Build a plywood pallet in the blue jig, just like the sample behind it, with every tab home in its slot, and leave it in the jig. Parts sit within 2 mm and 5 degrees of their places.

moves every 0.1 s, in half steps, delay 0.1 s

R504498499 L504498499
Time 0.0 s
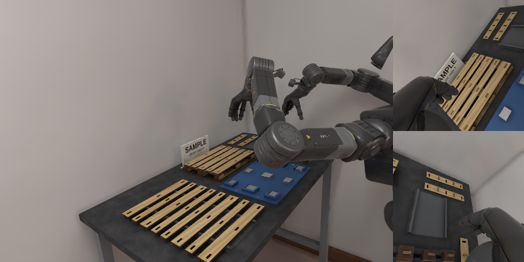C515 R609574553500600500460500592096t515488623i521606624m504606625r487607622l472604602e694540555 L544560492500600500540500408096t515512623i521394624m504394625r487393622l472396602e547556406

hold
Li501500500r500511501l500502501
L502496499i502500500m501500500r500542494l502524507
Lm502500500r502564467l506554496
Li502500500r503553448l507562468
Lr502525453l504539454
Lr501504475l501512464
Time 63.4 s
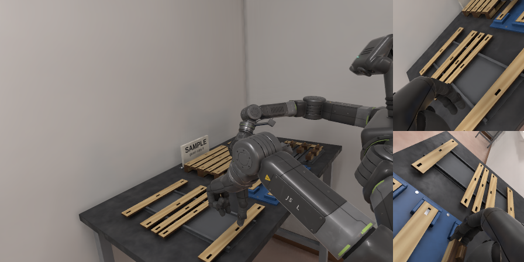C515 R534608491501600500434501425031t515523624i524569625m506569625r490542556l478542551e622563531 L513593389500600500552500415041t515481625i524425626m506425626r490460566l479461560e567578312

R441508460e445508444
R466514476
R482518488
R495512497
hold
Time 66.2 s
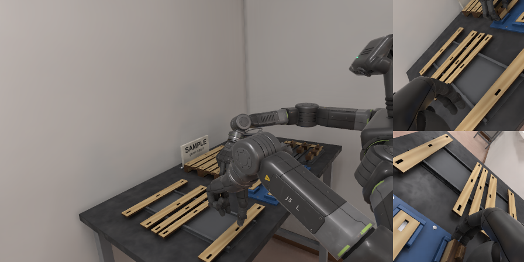C515 R525615485499600500434499425037t515521624i524572625m506572626r490542556l478542551e614567524 L513593389500600500552500415041t515481625i524425626m506425626r490460566l479461560e567578313

R504446501r500498507l501498506
R511432509l500499504e506460500
R535434530l500500503
R562454553r500500502l500500502
R580480572r500500502
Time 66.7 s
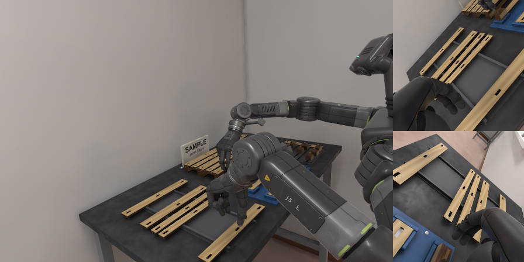C515 R529602489499600500434499425043t515518624i524575625m506575626r490540563l478540557e620560529 L513593389500600500552500415041t515481625i524425626m506425626r490460566l479461560e568578312

R585496576r500500502e578500566
R588506578499500498500r500500502l501500501e583504560
R587506576e585506553
R587506576e583510546
R585508576l500499501e581512540
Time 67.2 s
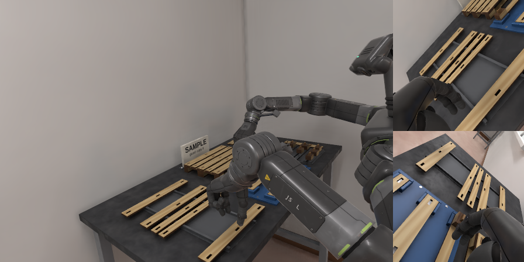C515 R547601506499600500434499425043t515518624i524575625m506575626r490540566l479540559e637560541 L513593389500600500552500415041t515481625i524425626m506425626r490460566l479461560e567578312

R586508578e586510534
R586510578
R588506578
R588506578
R585506576e576508512
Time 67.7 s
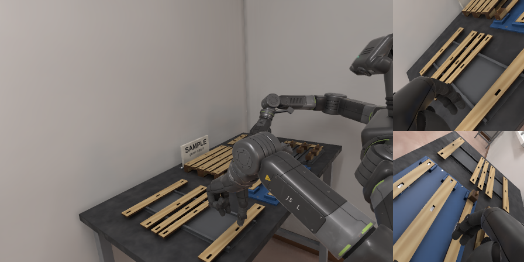C515 R571604527499600500434499425043t515518624i524575625m506575626r490540566l478539560e663565551 L513593389500600500552500415041t515481625i524425626m506425626r490460566l479461560e567578312

R585508576e575506509
R585508576e574506505
R583512575e569510502
R571516563
R554524547
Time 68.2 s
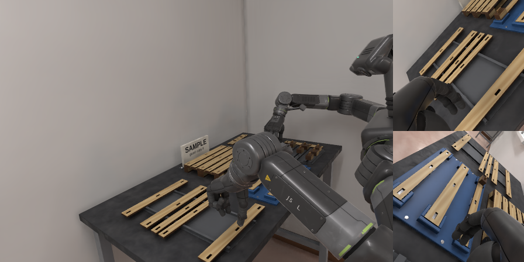C515 R591606546499600500434499425043t515518624i524575625m506575626r490540566l478539560e681567552 L513593389500600500552500415041t515481625i524425626m506425626r490460566l479461560e567578313

R533526528
R516524514
R505514505
hold
hold
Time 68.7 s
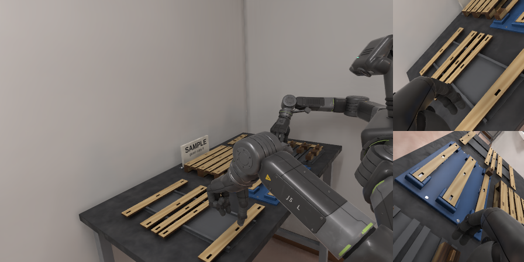C515 R597612551499600500434499425043t515518624i524575625m506575626r490540566l478539560e684569552 L513593389500600500552500415041t515481625i524425626m506425626r490460566l479461560e567578313

hold
R500510500501500498500
R500520500
R500526500
R502524501
R502520499
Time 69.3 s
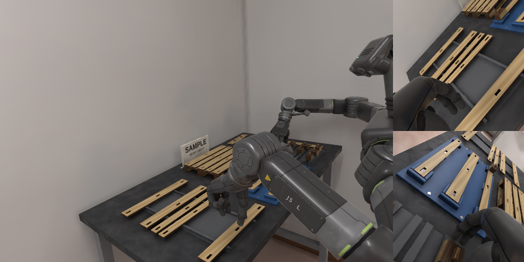C515 R597616551501600500434501425043t515518624i524575625m506575626r490540566l478539560e684571552 L513593389500600500552500415041t515481625i524425626m506425626r490460566l479461560e567578313

R502512499
hold
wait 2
Rt500505500i500495500m500494500
hold
R501500502i500495500m500494500
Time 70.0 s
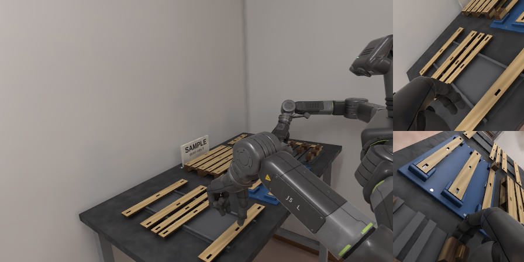C515 R597618551501600500434501425038t515520624i524573626m506573626r490540566l478539560e684572552 L513593389500600500552500415041t515481625i524425626m506425626r490460566l479461560e567578313

Rt500504500i500495500m500494500
Rt499499500i500494500m500499499
R502498499t500501500i500499500m500498499
Rt500509498i499497499m500496498r500500499l501501499
Rt502518496i499495498m500492498r500500497l501500497
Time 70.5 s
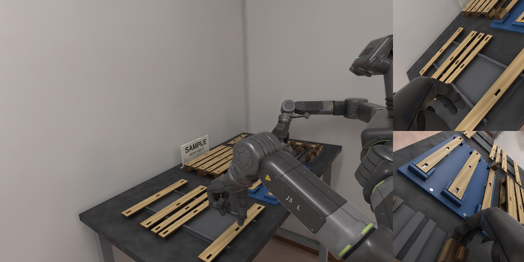C515 R597618551501600500434501425034t515520625i524569626m506569625r490540566l478539560e684572552 L513593389500600500552500415041t515481625i524425626m506425626r490460566l479461560e567578313

Rt502522495i499491498m499490497
Ri499491498r500500497l501500497
Ri499490497m499489496r500500497l501501497
hold
Rr500500497l500500498
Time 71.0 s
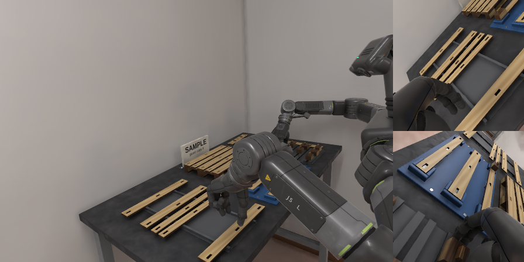C515 R597618552501600500434501425031t516523624i524569625m506568625r490540562l479540555e684572552 L513593389500600500552500415041t515481625i524425626m506425626r490460566l479461560e567578313

Rr500501497l500500498
hold
R502496499
R502484499i499491498r500501498l500501498
R499468498
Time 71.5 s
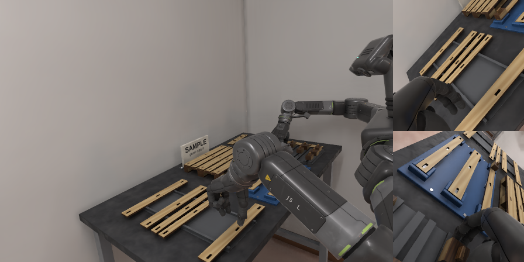C515 R597618551501600500434501425031t516523624i524568625m506568625r490541558l479540553e684571552 L513593389500600500552500415041t515481625i524425626m506425626r490460566l479461560e567578313

R489452484e492478500
R478446465t501520495i499490498r500501499l500501499e484474500
R458460437e469480500
R443482414e457490501
R434496402r499501499e446494500
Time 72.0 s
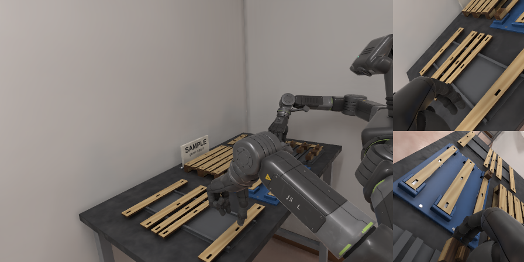C515 R591608543501600500434501425031t515523624i524568625m506568625r490542556l478541551e678567552 L513593389500600500552500415041t515481625i524425626m506425626r490460566l479461560e568578312

R433500400e437494498
R434496402e434490495
R433498400e429490492
R433496400499500502500e424490488
R433500400e421490482
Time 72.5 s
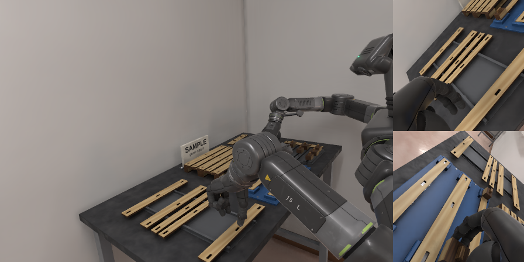C515 R574608518501600500434501425031t515523624i524568625m506568625r490543556l478542551e661565550 L513593389500600500552500415041t515481625i524425626m506425626r490460566l479461560e567578312

R436498401e417490477
R436498401e415488471
R436498401e414488466
R434496404e414488459
R434498404e415488453
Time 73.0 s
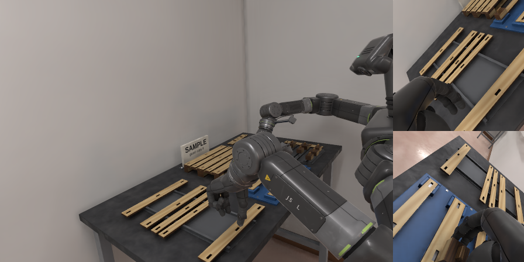C515 R558608495501600500434500425031t515523624i524568625m506568625r490543556l478542551e643562544 L513593389500600500552500415041t515481625i524425626m506425626r490460566l479461560e567578312

R436498403e415490447
R446504417e428494449
R459508434
R474514459
R488518478
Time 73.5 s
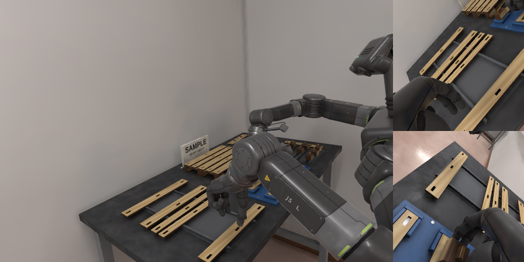C515 R542610472501600500434501425031t515523624i524568625m506568625r490543556l478542551e623561531 L513593389500600500552500415041t515481625i524425626m506425626r490460566l479461560e567578312

R496512493
hold
hold
R504498499501500502500
hold
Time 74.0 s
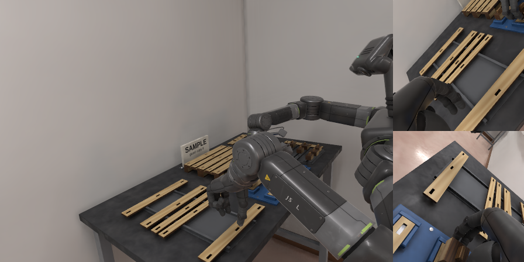C515 R541612471500600500434500425031t515523624i524568625m506568625r490543556l478542551e622562531 L513593389500600500552500415041t515481625i524425626m506425626r490460566l479461560e567578312

R502500501
R500504500499496502500
R500508500
R502508499
R502506499
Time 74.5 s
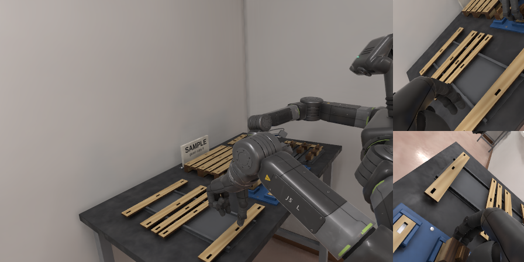C515 R541613470499600499435499424031t515523624i524568625m506568625r490543556l478542551e622563531 L513593389500600500552500415041t515481625i524425626m506425626r490460566l479461560e567578312

R504506499
R502506499
R502508501
R502506501
hold
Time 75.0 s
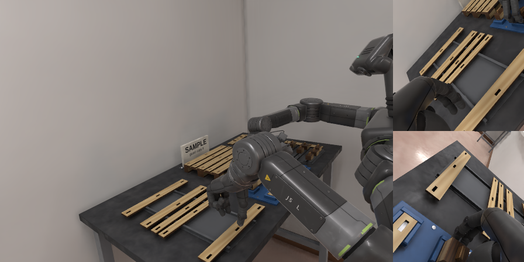C515 R541615470499600500435499424031t515523624i524568625m506568625r490543556l478542551e622564531 L513593389500600500552500415041t515481625i524425626m506425626r490460566l479461560e567578312

hold
Rt500510498i499495499m500495499
Rt501500500i500499500m500499500
R502496499t500499500i500501500m500501500
Rt500499500i500502500m500502500
R502494499t500499500i500503500m500502500
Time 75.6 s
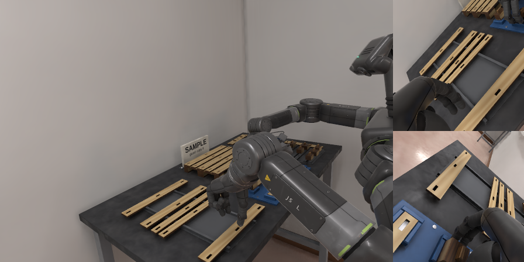C515 R541616470499600500435499424034t516520624i524570626m506569626r490543556l478542551e622565531 L513593389500600500552500415041t515481625i524425626m506425626r490460566l479461560e567578312

R504492499t500498500i500503500m500503500
R504480499t500495500i500505500m500505500r500500503l500499503
R504466501t500497500r500499504
R505444503t500499500r500498507l501498506e501468498
R511430509l501499503e509460502
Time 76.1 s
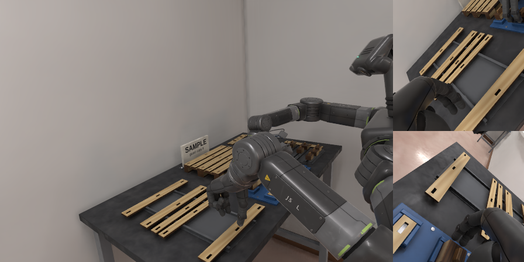C515 R541611470499600499435499424043t515517624i524575626m506575626r490542559l478541553e622561531 L513593389500600500552500415041t515481625i524425626m506425626r490460566l479461560e567578312

R538436527r500500504e533466522
R567454548r500500502l500500502e562478543
R588480565r500500502e582494556
R596496571r500500502e592502556
R598508569499502498500r500500502l500500502
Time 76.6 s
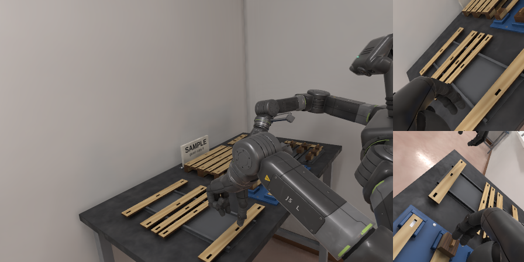C515 R554600480498600500435499424043t515517624i524576626m506575626r490541564l478540558e638557541 L513593389500600500552500415041t515481625i524425626m506425626r490460566l479461560e567578313

R596508569
R596510569r500499501l501500501
R596508569e604514530
R596508569e608512522
R596508571501502498500e614514516
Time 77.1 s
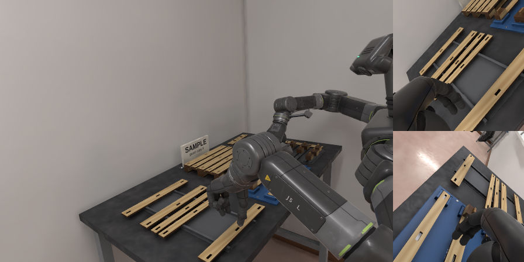C515 R578603497499600500434499425043t515517624i524576626m506575626r490540566l479540559e665561551 L513593389500600500552500415041t515481625i524425626m506425626r490460566l479461560e567578312

R596508571e610520507
R598508571e610518499
R596508569e608516491
R594508570e610514484
R594508570499502498500
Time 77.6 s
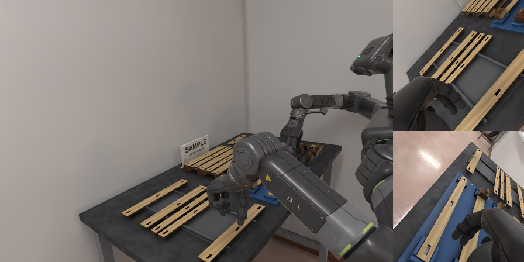C515 R602605515499600500434499425043t515517624i524576626m506575626r490540566l479540559e693565550 L513593389500600500552500415041t515481625i524425626m506425626r490460566l479461560e567578312

R593510568
R578516557
R558524544
R534526526
R516526512
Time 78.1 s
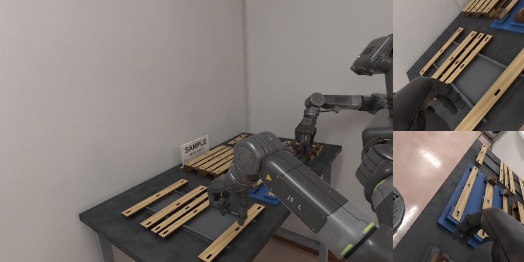C515 R621609529499600500433499426043t515517624i524576626m506575626r490540566l479540559e711569544 L513593389500600500552500415041t515481625i524425626m506425626r490460566l479461560e568578312

R505516505
hold
hold
hold
R499508502
R497520503
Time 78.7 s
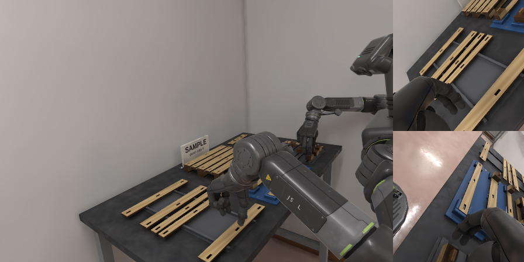C515 R622612530500600500433500426043t515517624i524576626m506575626r490540566l479540559e712569544 L513593389500600500552500415041t515481625i524425626m506425626r490460566l479461560e567578312

R499526502500498500500
R500526500
R500518500
R500512500
hold
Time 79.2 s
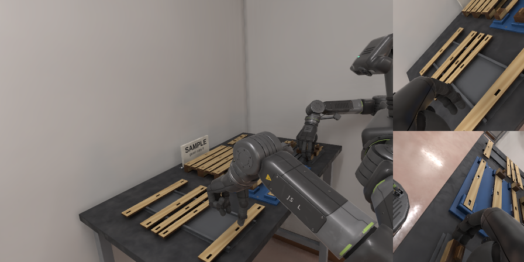C515 R621618530500600500434500425043t515517624i524576626m506575626r490540566l479540559e711570544 L513593389500600500552500415041t515481625i524425626m506425626r490460566l479461560e567578312

hold
hold
Rt500503500i500496500m500497500
Rt500505500i500494500m500494500
Ri500494500
Rt499505500i500494500m500494500
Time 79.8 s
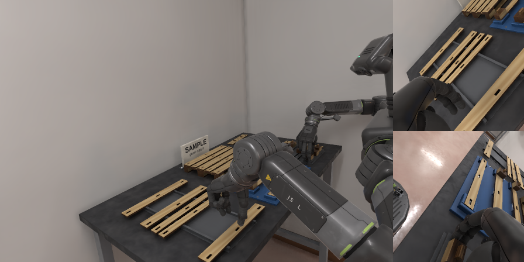C515 R621618530500600500434500425036t516520624i524571626m506572626r490540566l479540559e711570544 L513593389500600500552500415041t515481625i524425626m506425626r490460566l479461560e567578312

Rt499500500i500494500m500494500
Rt500504499i500497499m500498499
Rt501513497i499495498m500495497r500500498l500500499
Rt502522495i499493498m500493497r500500497l500500497
Rt502522495i499491498m500491497
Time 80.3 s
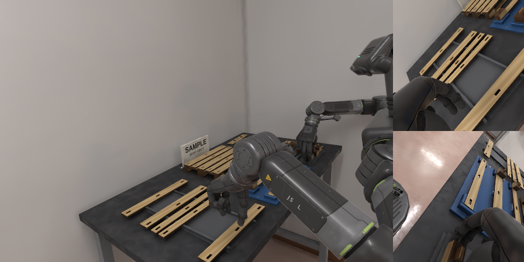C515 R621618530500600500434500425032t515521624i524568625m506569625r490540565l479540559e711570544 L513593389500600500552500415041t515481625i524425626m506425626r490460566l479461560e567578312

Ri499490498r500500497
Rm499489496r500500497l501501498
Ri498489497l501501498
Rr500500497l501501498
Rm500490497l500500498
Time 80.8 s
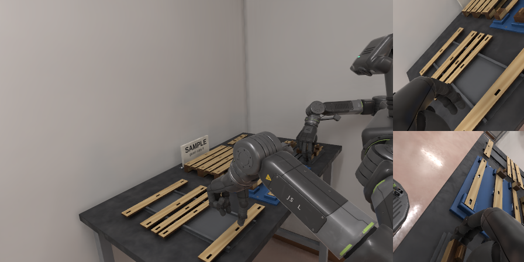C515 R621618530500600500434500425031t515523624i524568626m506568625r490540561l479540555e711570544 L513593389500600500552500415041t515481625i524425626m506425626r490460566l479461560e567578312

R500492500r500501497l500500498
R500476500
R494460493r500501498l500501498
R482448480
R463454456r500501498e465484516
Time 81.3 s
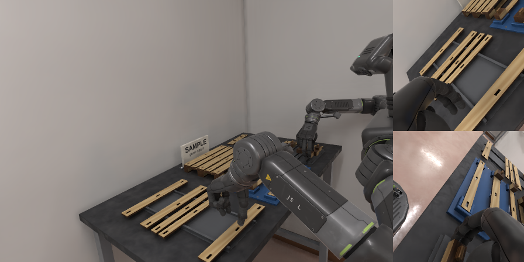C515 R621613529500600500434500425031t515523624i523568625m506568625r490541558l478541552e710569545 L513593389500600500552500415041t515481625i524425626m506425626r490460566l479461560e567578312

R442472431e440482523
R427490416e420482526
R421498410r500502499
R421500410
R423500409
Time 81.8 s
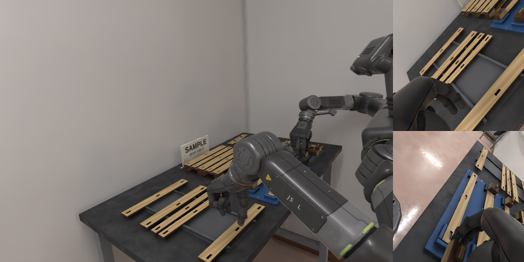C515 R605608511500600500434500425031t515523624i523568625m506568625r490542556l478542551e690565551 L513593389500600500552500415041t515481625i524425626m506425626r490460566l479461560e567578312

R423498409e388484508
R424498411e388478500
R424500411e383478490
R424500411e383482482
R424500411e382482472
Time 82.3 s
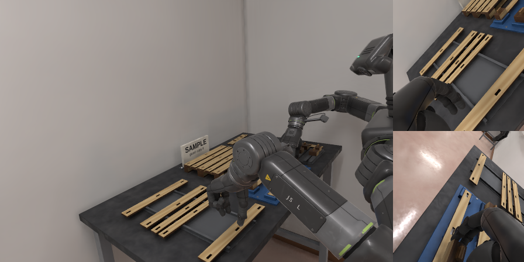C515 R585608488501600500434501425031t515523624i523568625m506568625r490543556l478542551e660561550 L513593389500600500552500415041t515481625i524425626m506425626r490460566l479461560e567578312

R424496411
R424498411
R424500411
R430502420e404490445
R442506433e424492450
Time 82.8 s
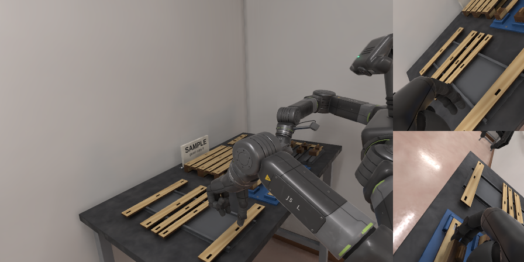C515 R567608468501600500434501425031t515523624i523568625m506568625r490543556l478542551e638558541 L513593389500600500552500415041t515481625i524425626m506425626r490460566l479461560e567578312

R460512453e449500464 L502496501
R478516473e469508477
R491516488e485508490
hold
hold
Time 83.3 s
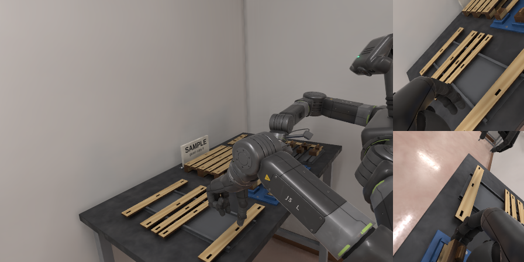C515 R558612456500600500434500425031t515523624i523568625m506568625r490543556l478542551e625558533 L513593389500600500552500415041t515481625i524425626m506425626r490460566l479461560e567578312

hold
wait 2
R500502500501498502500
R500506500
R500510500
R502508499
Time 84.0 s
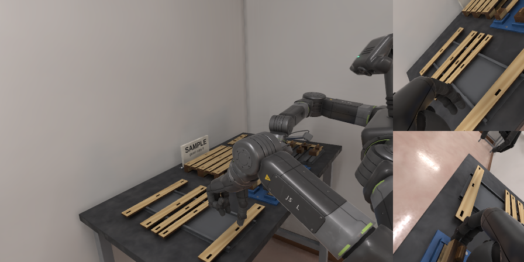C515 R557613456499600500434500425031t515523624i523568625m506568625r490543556l478542551e625559533 L513593389500600500552500415041t515481625i524425626m506425626r490460566l479461560e567578312

R502508499
R504506499
R502508501
R502506501
R502504501
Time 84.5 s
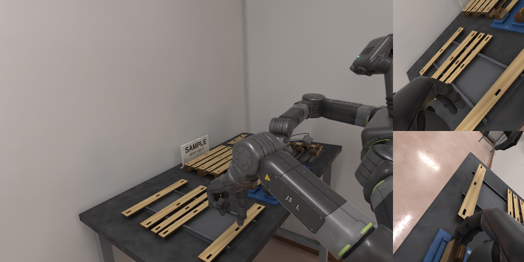C515 R557615456499600500434500425031t515523624i523568625m506568625r490543556l478542551e625560533 L513593389500600500552500415041t515481625i524425626m506425626r490460566l479461560e567578312

hold
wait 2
Rt501516496i500492498m500493497
R502498499t500505499i500497499m500497499
R502496499t500499500i500501500m500501500
Rt500499500i499501500m500501500
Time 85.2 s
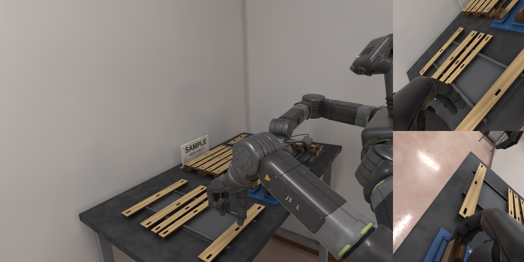C515 R557616456499600500434500425033t515521624i524569625m506569625r490543556l478542551e625560533 L513593389500600500552500415041t515481625i524425626m506425626r490460566l479461560e567578312

R502494501t500499500i499502500m500502500
R502492501t500498500i500503500m500502500
R502480501t500495500i500506500m500506500r500499501l500499501
R502466501t500496500r500499502l500499504
R503446503t500499500r500498506l500499503
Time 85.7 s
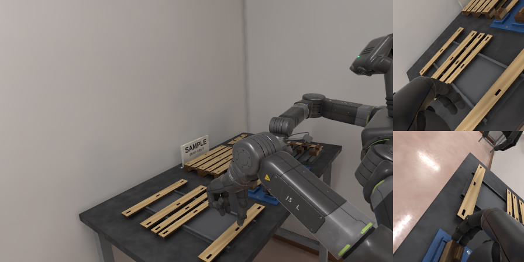C515 R557612456499600500434500425043t515517624i523575626m506575626r490542557l478541552e625559533 L513593389500600500552500415041t515481625i524425626m506425626r490460566l479461560e567578312

R507434511r500499504l501499506
R519436538r500497504e532472518
R534454570r500499505e556484537
R546476591l500500502e573504548
R550496598e580518549
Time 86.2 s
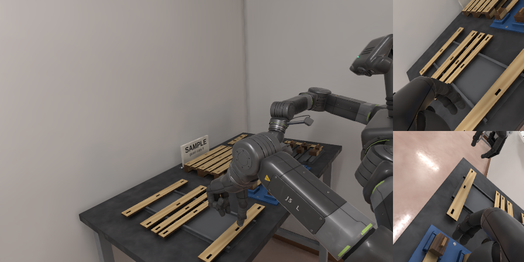C515 R563600468499600500434499425043t515518624i523576626m506576626r490540565l479540558e636555540 L513593389500600500552500415041t515481625i524425626m506425626r490460566l479461560e567578313

R548504601e583526546
R548508601l500499501e583524539
R548506601499500498500r500500501e584522533
R548504601e584520527
R549506603e578522520
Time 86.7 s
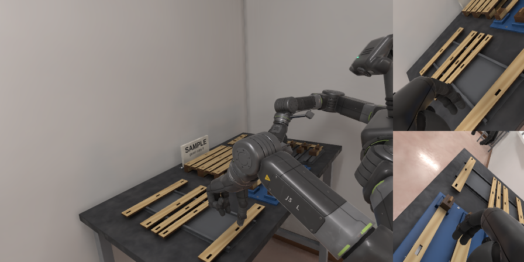C515 R573602491499600500434499425043t515518624i523576626m506576626r490540566l478539560e653560548 L513593389500600500552500415041t515481625i524425626m506425626r490460566l479461560e567578313

R549506603e577522516
R549508603e574518511
R548506601e568514506
R551506602e563512503
R551506602e556512501
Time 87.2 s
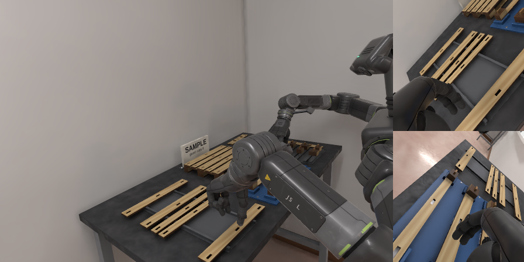C515 R585603516499600500434499425043t515518624i523576626m506576626r490540566l478539560e673565552 L513593389500600500552500415041t515481625i524425626m506425626r490460566l479461560e567578312

R548506601e549512499
R549504603e541508497
R549506603e534508497
R548508601e532506497
R548508601
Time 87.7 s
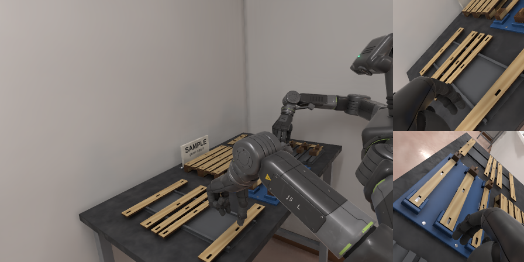C515 R598606544499600499434499425043t515518624i523576626m506576626r490540566l478539560e687568551 L513593389500600500552500415041t515481625i524425626m506425626r490460566l479461560e567578312

R548508599
R539512583
R531524562
R518526536
R509524518
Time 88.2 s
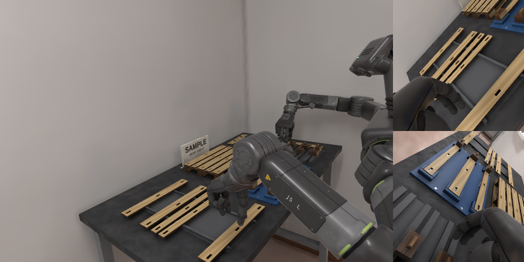C515 R607610563499600499434499425043t515518624i523576626m506576626r490540566l478539560e689570551 L513593389500600500552500415041t515481625i524425626m506425626r490460566l479461560e567578313

R502514506
hold
hold
hold
R501508498
R501518496
